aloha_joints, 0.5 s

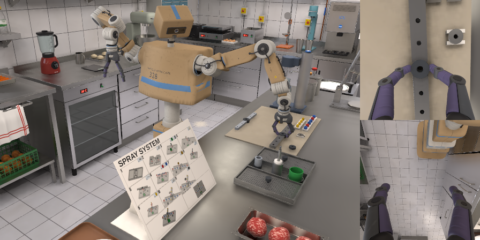R joints 149 26 -110 119 -71 49 92, 288 -192 289, 0 0 -100, 0 100 0, 126, tips 0 -74 146, 0 74 147. L joints 20 122 -102 98 -28 18 -17, -104 670 27, -30 0 -96, 1 100 0, 35, tips 0 27 146, 0 -25 147. Torso joints 551. Base. Camera 1484 1074 774, -76 -52 -40, -57 82 1
[0.358, 2.128, -1.779, 1.704, -0.492, 0.318, -0.294, 0.28, 0.000, 0.027, 0.146, 0.000, -0.025, 0.147, 2.606, 0.462, -1.915, 2.083, -1.234, 0.859, 1.611, 1.00, 0.000, -0.074, 0.146, 0.000, 0.074, 0.147, 0.551, 0.000, 0.000, 0.000]

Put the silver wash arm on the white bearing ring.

[0.288, 2.209, -1.646, 1.702, -0.566, 0.411, -0.306, 0.14, 0.000, 0.009, 0.140, 0.000, 0.000, 0.137, 2.606, 0.463, -1.916, 2.083, -1.234, 0.858, 1.609, 1.00, 0.000, -0.074, 0.146, 0.000, 0.074, 0.147, 0.551, 0.000, 0.000, 0.000]
